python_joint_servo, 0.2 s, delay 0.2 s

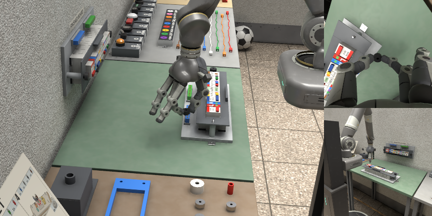R joints 12 22 26 131 -28 34 -13, 449 87 104, 2 1 -100, 82 57 2, 17, tips 0 -22 174, 30 109 170, 0 18 176, -30 99 175. Torso joints 821. Camera 417 1530 837, 7 -89 -45, -100 -9 4
arm.servo_j([0.201, 0.389, 0.458, 2.287, -0.496, 0.592, -0.225])
arm.gripper.move(0.017)
arm.move_thumb(0.000, -0.022, 0.174)
arm.move_index(0.030, 0.109, 0.170)
arm.move_middle(0.000, 0.018, 0.176)
arm.move_ring(-0.030, 0.099, 0.175)
torso.move(0.821)

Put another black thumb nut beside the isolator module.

arm.servo_j([0.258, 0.228, 0.559, 2.502, -0.402, 0.521, -0.331])
arm.gripper.move(0.002)
arm.move_thumb(0.000, 0.001, 0.164)
arm.move_middle(0.000, -0.017, 0.158)
